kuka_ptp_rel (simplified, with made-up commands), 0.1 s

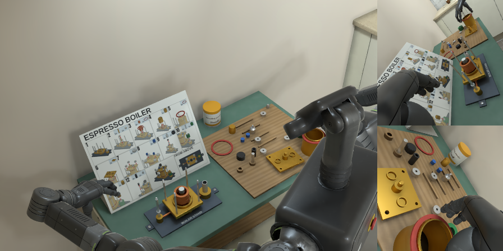R joints 59 121 -99 117 97 -10 -20, 226 -547 93, 2 -10 -99, 99 11 1, 96, tips 15 -12 123, 21 106 124, 4 106 125, -12 98 121, -18 34 63. L joints 77 22 -43 30 101 -99 -88, 595 193 209, -4 -28 -96, 10 95 -28, 96, tips 15 12 123, 21 -106 124, 4 -106 125, -13 -107 122, -28 -104 102. Torso joints 291. Base. Camera -147 727 1281, 45 -60 -66, -83 -56 -6

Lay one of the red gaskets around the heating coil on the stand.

R: SET_ring({ring_x 0.1, ring_y 1.3, ring_z 0.0})
